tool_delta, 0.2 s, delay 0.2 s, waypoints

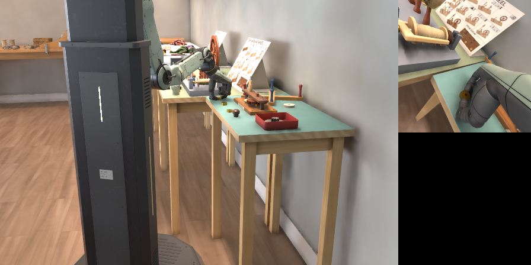R 96 418 1923, 0 100 0, 78 0 62, 10, tips 22 35 128, 24 76 130, 8 52 81, -13 49 72. Base. Camera 1216, 0 29 96, 100 1 0

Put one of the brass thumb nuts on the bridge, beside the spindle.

R500500498500500500497t500501499i500496499m500501495r500502495 B500500500
